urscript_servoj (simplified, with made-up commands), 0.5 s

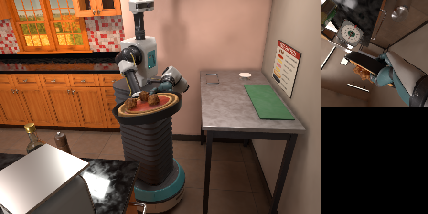R joints 37 23 98 -48 -89 -124, 464 -550 376, 15 -90 41, 26 -37 -89, 29, tips 16 36 121, 21 79 125, 4 80 125, -12 79 121, -27 74 109. Torso joints 400. Base. Camera 936 -1168 740, -51 73 -46, 83 55 -5
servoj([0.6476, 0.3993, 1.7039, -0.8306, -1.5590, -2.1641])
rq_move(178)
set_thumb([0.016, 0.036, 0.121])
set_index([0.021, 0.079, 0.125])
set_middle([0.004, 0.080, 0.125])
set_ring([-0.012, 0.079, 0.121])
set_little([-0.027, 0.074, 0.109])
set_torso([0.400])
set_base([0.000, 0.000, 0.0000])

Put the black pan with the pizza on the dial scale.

servoj([0.6400, 0.4022, 1.7041, -0.8462, -1.5381, -2.1505])
rq_move(218)
set_thumb([0.017, 0.044, 0.119])
set_index([0.020, 0.057, 0.120])
set_middle([0.004, 0.065, 0.121])
set_ring([-0.012, 0.075, 0.121])
set_little([-0.026, 0.071, 0.109])
set_base([0.003, -0.002, -0.0082])
